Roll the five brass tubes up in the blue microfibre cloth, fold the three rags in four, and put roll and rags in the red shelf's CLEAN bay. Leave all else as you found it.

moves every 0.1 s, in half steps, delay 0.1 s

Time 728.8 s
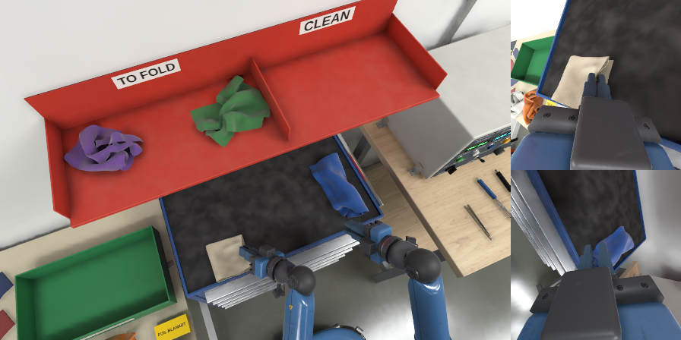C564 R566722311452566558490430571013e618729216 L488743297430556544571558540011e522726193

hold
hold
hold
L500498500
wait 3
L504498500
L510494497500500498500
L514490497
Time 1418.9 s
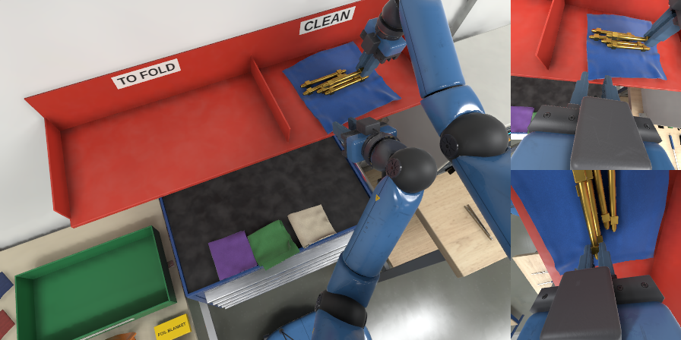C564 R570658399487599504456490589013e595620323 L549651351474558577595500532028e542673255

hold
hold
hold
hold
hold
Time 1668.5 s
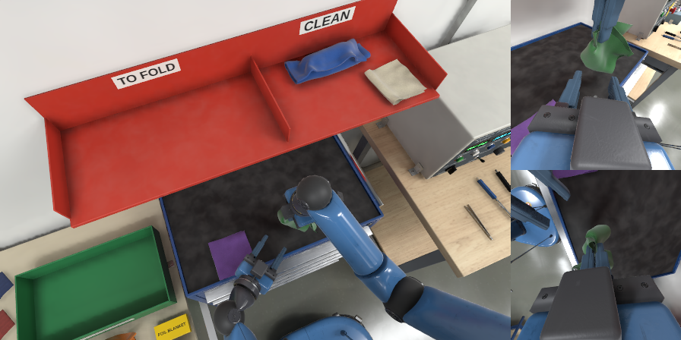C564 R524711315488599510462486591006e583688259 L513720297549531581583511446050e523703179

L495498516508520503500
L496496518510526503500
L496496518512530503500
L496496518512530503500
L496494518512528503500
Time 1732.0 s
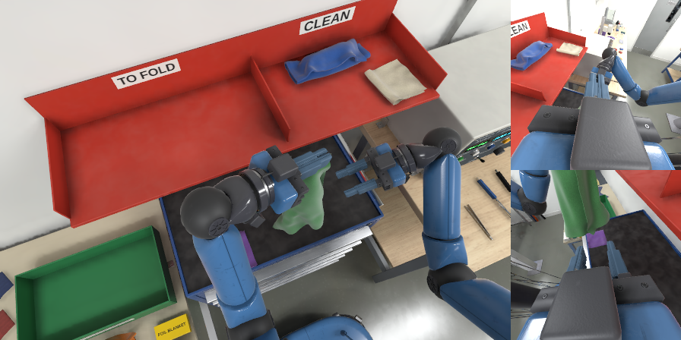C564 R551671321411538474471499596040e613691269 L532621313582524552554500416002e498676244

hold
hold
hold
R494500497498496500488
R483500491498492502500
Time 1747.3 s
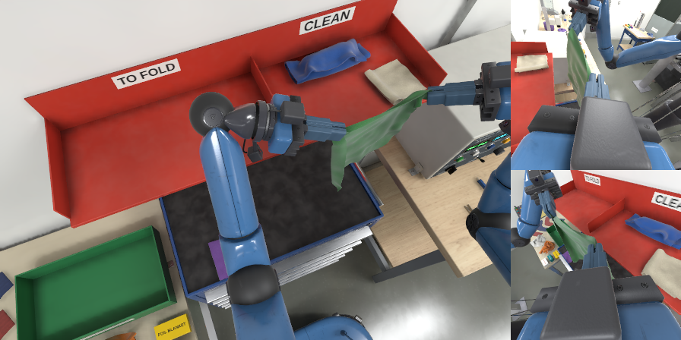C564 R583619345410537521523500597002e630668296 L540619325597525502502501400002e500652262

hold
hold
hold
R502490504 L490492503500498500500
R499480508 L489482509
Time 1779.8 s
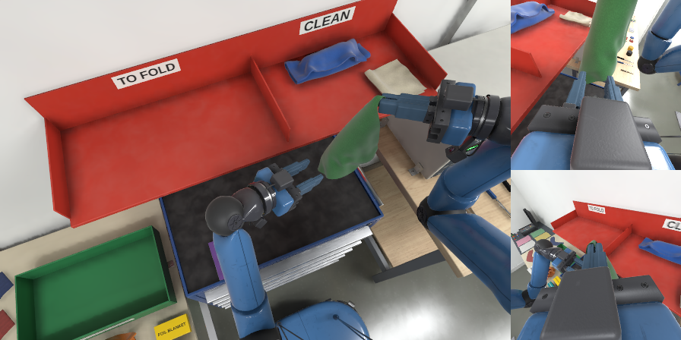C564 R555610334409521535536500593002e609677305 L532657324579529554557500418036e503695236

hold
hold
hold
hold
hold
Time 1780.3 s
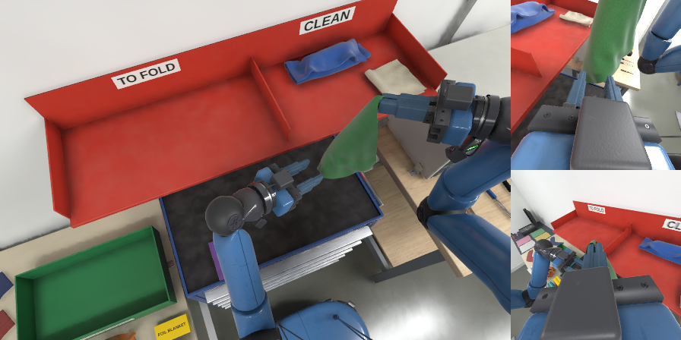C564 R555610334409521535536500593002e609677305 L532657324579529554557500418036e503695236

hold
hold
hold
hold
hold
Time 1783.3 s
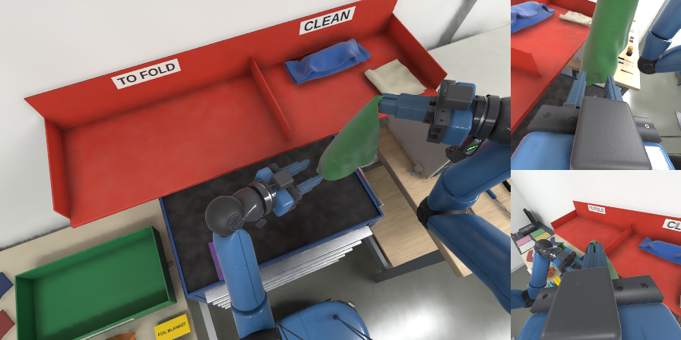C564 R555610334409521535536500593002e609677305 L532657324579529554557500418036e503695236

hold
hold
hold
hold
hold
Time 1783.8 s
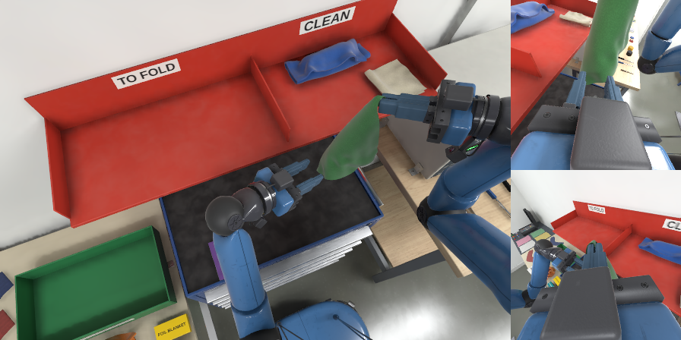C564 R555610334409521535536500593002e609677305 L532657324579529554557500418036e503695236

hold
hold
hold
hold
hold
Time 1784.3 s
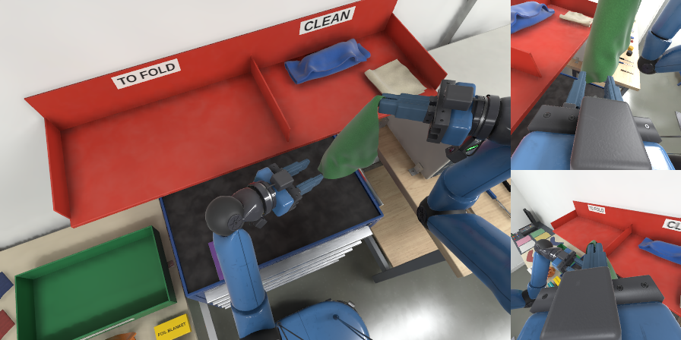C564 R555610334409521535536500593002e609677305 L532657324579529554557500418036e503695236

hold
hold
hold
B499500500
B490500500
B475500500
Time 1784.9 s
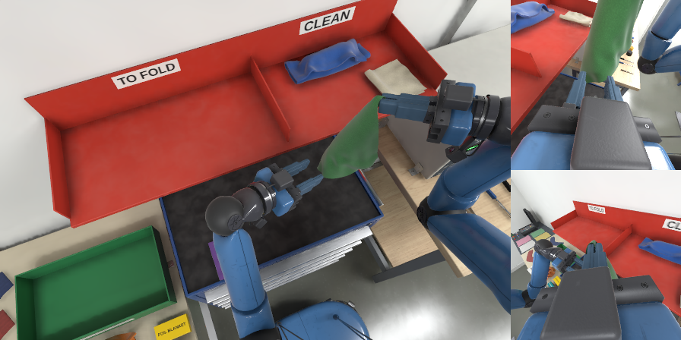C564 R555610334409521535536500593002e609677305 L532657324579529554557500418036e503695236

B461500500
B454500500
B453500500
B459500500
B473500500
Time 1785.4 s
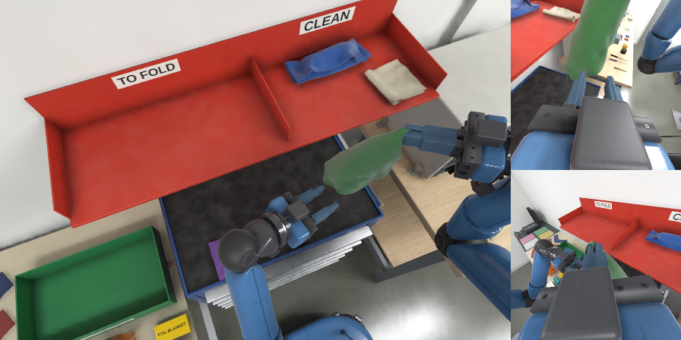C564 R563609314409520535536499593002e617677287 L541657304579529554557500418036e511695217

B490500500
hold
hold
hold
hold
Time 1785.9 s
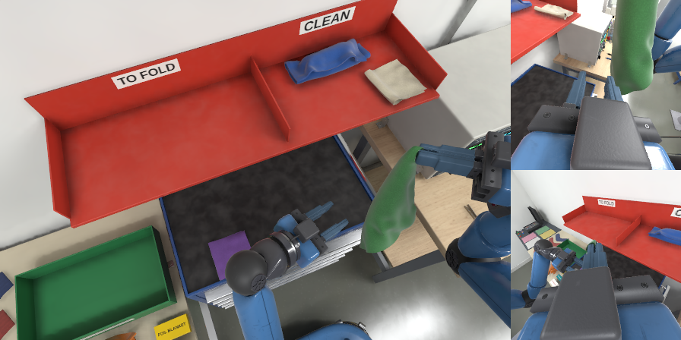C564 R565610310409521535536500593002e620677280 L543658300579529555557499418036e513695211

hold
hold
hold
hold
hold
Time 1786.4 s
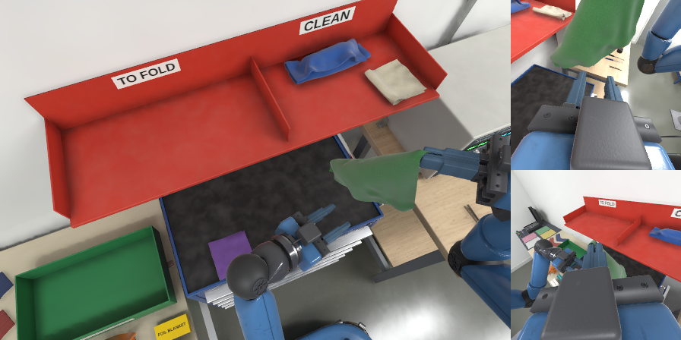C564 R566609306409520536536499593002e620677280 L544657297579529555557500418036e514695210

B500500500
hold
hold
hold
hold
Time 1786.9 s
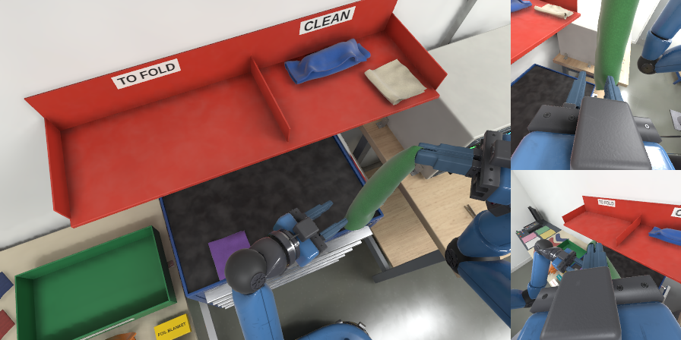C564 R566610308409521535536500593002e620677280 L543657298579529554557499418036e514695211

hold
hold
R493502511500508500500 L496504502500494500500
R485500515500516502500 L494504499500488500500
R480498520500522502500 L490506497500484500500
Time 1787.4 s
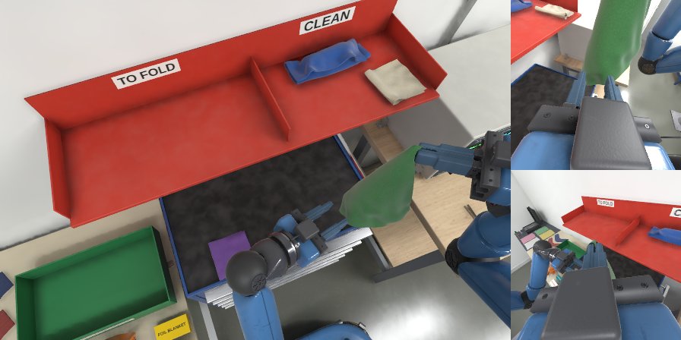C564 R565610310410521538538500592002e619677280 L543658299578529556559500419036e514695210

R476498526502528502500 L488506497502480500500
R473500533502530502500 L486510499502478498500
R471502535500530502500 L484510501502478498500
R473502535500532502500 L486510503500478500500
R475502532502532502500 L488510503500478500500
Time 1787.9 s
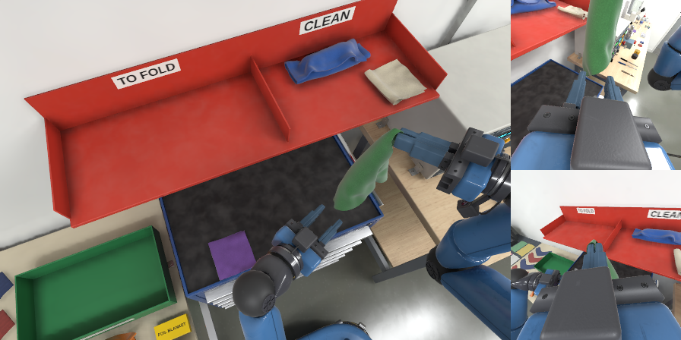C564 R558610317421519559560500580002e606678276 L539660298566528570573500431036e517699202

R476502528502530502500 L492508503502478500500
R478500526502530502500 L494506503500480500500
R478498524502532502500 L496506504500480500500
R476498522502532500500 L499506506500480500500
R476500522502532500500 L499506506500480500500
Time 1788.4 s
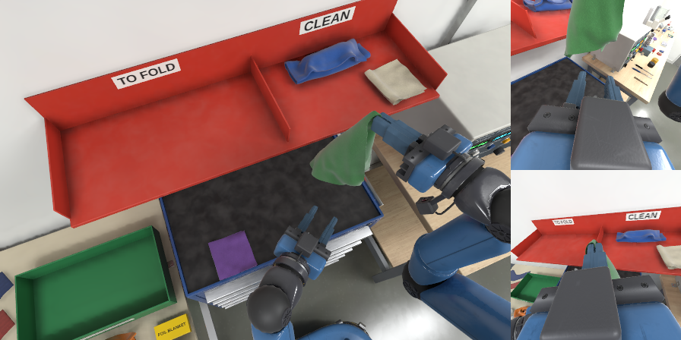C564 R552610325442516579581500559002e592679269 L537662300551528582585500447036e520701195

R476500522502530502500 L497506506500480500500
R478500522502530502500 L496504504500480500500
R480500520502530502500 L498504504500480500500
R483498516502524500500 L498504504500484500500
R489498511502518500500 L500502502502488500500
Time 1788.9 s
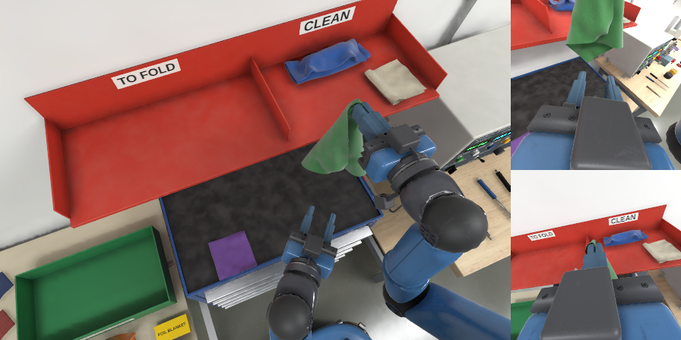C564 R545610332467515593594501533002e580678261 L536664301534528590594500465036e523702190

R495500507 L500502500
R498500502500504500500 L500500500500498500500
hold
hold
hold
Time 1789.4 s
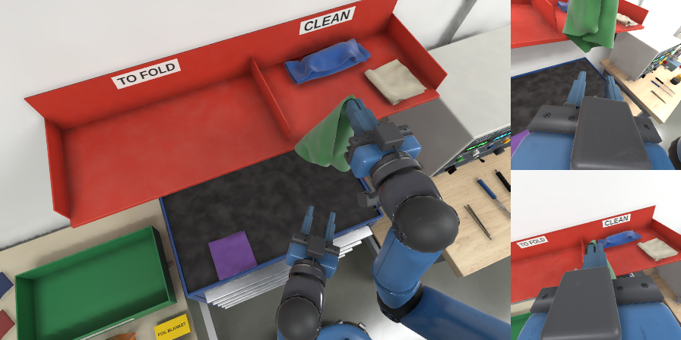C564 R543610333475514596597500525002e577677259 L536665302529527592595500470036e523702189

hold
hold
hold
hold
hold
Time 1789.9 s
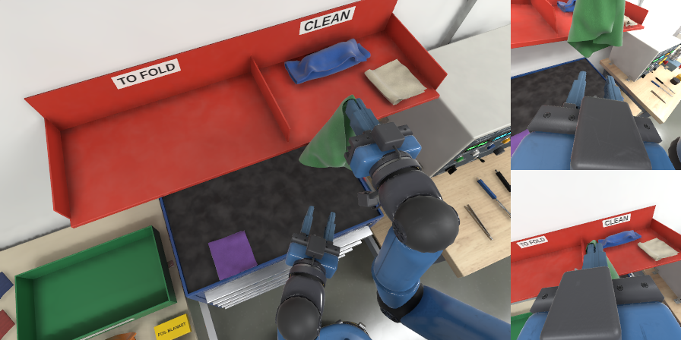C564 R543610333475514596597500525002e577677259 L536664302529527592595500470036e523702189

hold
hold
hold
hold
hold
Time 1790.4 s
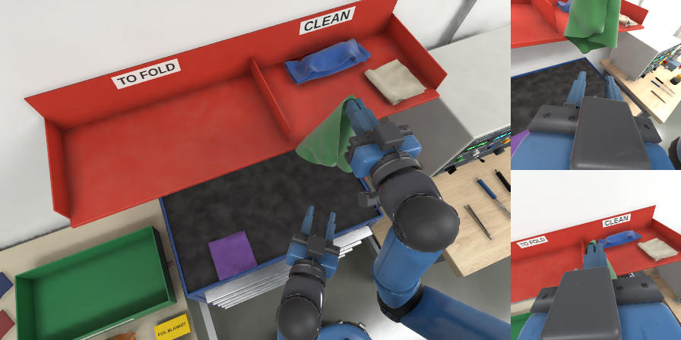C564 R543610333475514596597500525002e577677259 L536665302529527592595500470036e523702189

hold
hold
hold
hold
hold
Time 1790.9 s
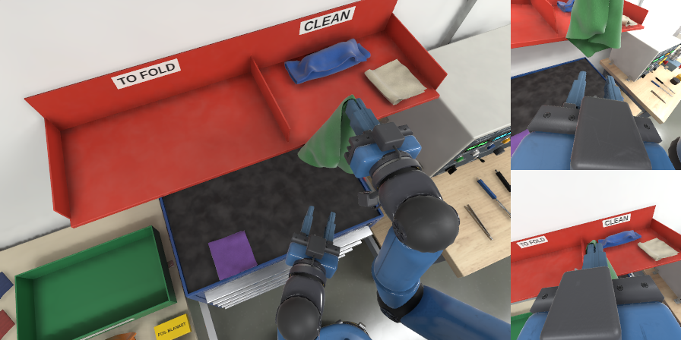C564 R543610333475514596597500525002e577677259 L536665302529527592595500470036e523702189

hold
hold
hold
hold
hold
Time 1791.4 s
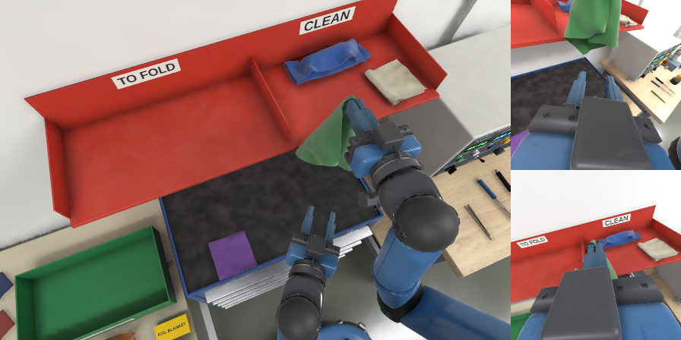C564 R543610333475514596597500525002e577677259 L536665302529527592595500470036e523702189

hold
hold
hold
hold
hold
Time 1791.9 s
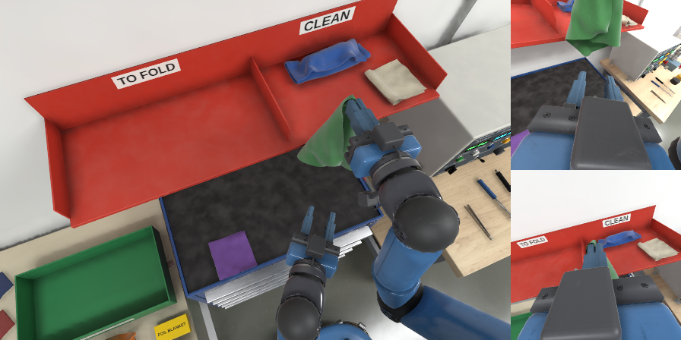C564 R543610333475514596597500525002e577677259 L536665302529527592595500470036e523702189

hold
hold
hold
hold
hold
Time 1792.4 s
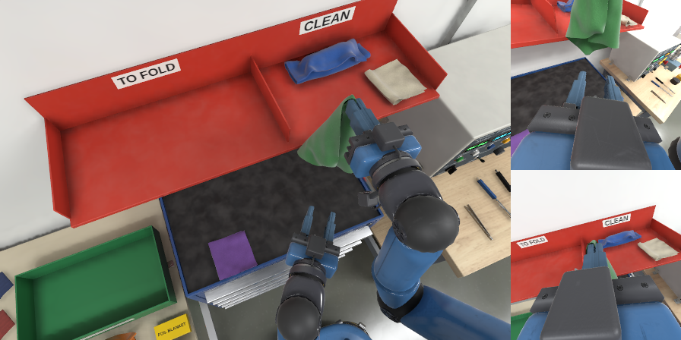C564 R543610333475514596597500525002e577677259 L536665302529527592595500470036e523702189

hold
hold
hold
hold
hold
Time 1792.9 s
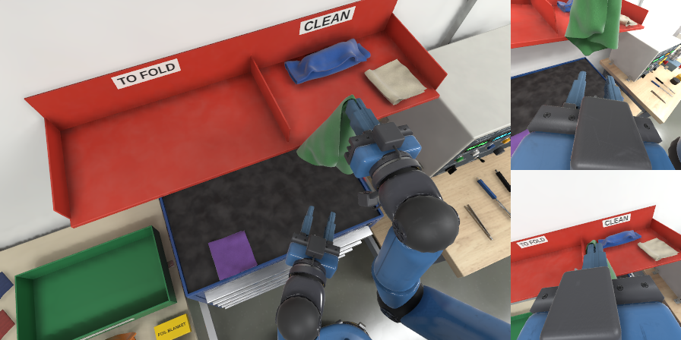C564 R543610333475514596597500525002e577677259 L536665302529527592595500470036e523702189

hold
hold
hold
hold
hold
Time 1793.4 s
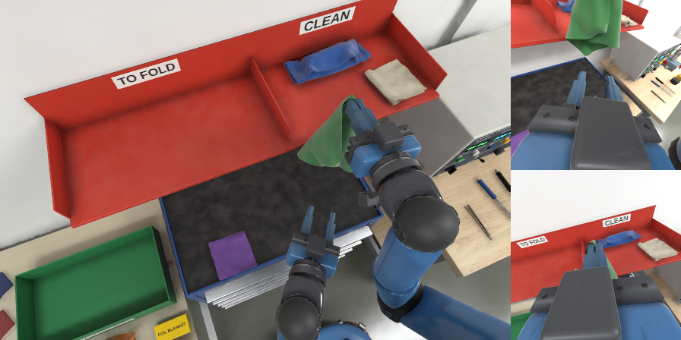C564 R543610333475514596597500525002e577677259 L536665302529527592595500470036e523702189

hold
hold
hold
hold
L496504504500506500494
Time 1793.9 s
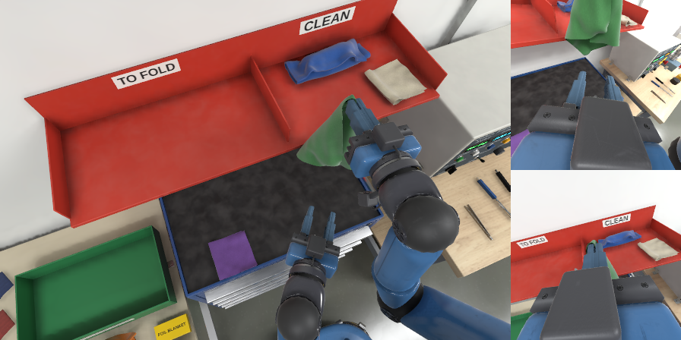C564 R543610333475514596597500525002e577677259 L536665302529527592595500470036e523702189

L491506509502514498500
L485508513504522498500
L481510516506526497504
L480510518506528497500
L482510518506528497500
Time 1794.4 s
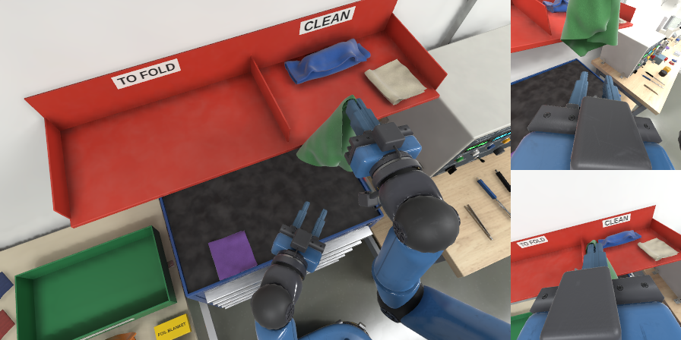C564 R543610333475514596597500525002e577677259 L533667305545524586589499453030e521701192

L486508519506528497500
L488508521504528498500
L490506525504526496500
L493506529504526496500
L495508529504528496500
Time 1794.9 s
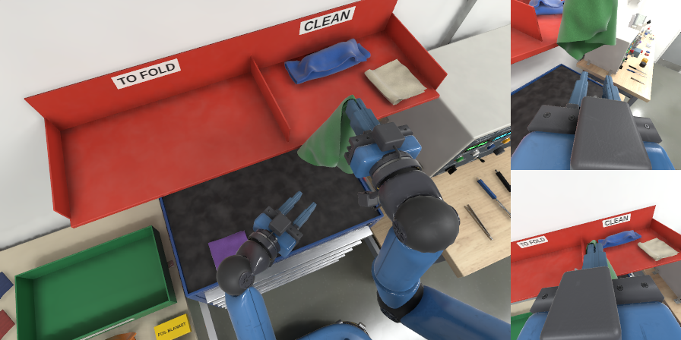C564 R543610333475514596597500525002e577677259 L529669311567518572573499432030e514698202

L492506527504528496500
L494504523504522498500
L495502516502516500500
R502498498 L499502506500508500500
L500500500
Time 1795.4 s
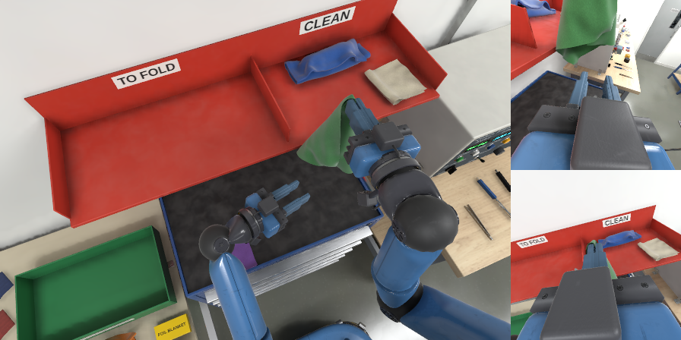C564 R543610334475515596597500525002e577677259 L527670318581514556557500418030e508692215

L502500498500500500500
hold
hold
hold
hold
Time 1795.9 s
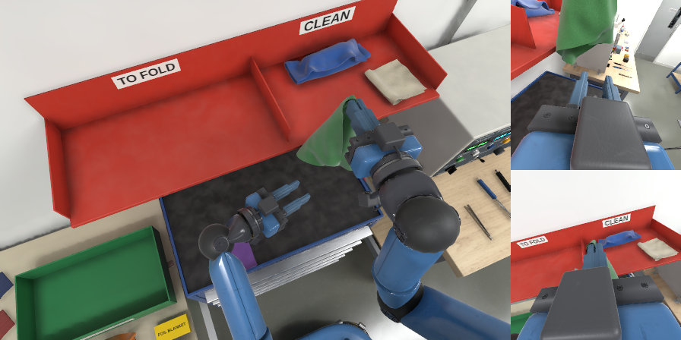C564 R543610333475514596597500525002e577677259 L528671317582514556557500418030e508692216

hold
hold
hold
hold
hold
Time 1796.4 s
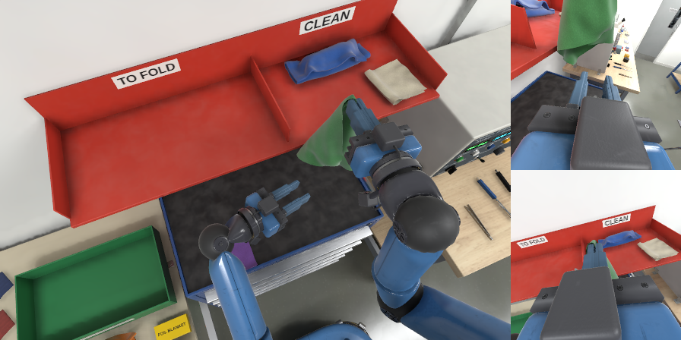C564 R543610333475514596597500525002e577677259 L528671317582514556557500418030e508692216

hold
hold
hold
hold
hold
